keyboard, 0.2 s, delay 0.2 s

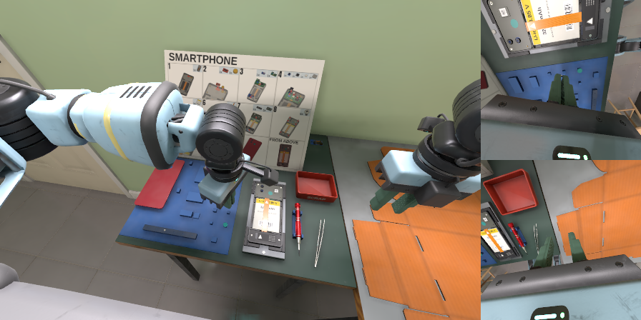R 284 327 174, 0 100 1, 99 0 -17, 30. L -28 397 220, 0 100 0, -52 0 -85, 3. Base. Head 9 49. Camera 445, 0 75 66, 100 0 0

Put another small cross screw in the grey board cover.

L> d40 w10 z2
